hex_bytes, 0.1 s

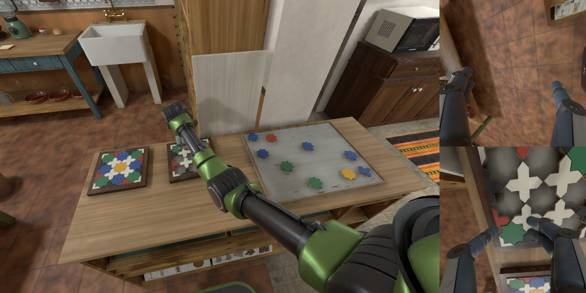R -178 640 615, 1 100 -2, 21 -2 -98, 46, tips 0 -32 146, 12 31 146, -12 31 147. L -507 850 -52, -44 90 4, 89 44 -9, 126, tips 0 75 145, 12 -74 147, -12 -74 146. Base. Head -12 47. Camera 1499, 0 73 68, 100 0 0

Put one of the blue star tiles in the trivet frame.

98F8297F58057FA893A20800800800800800800800800800800800800800800800000800800800800800800800800800800800800800800
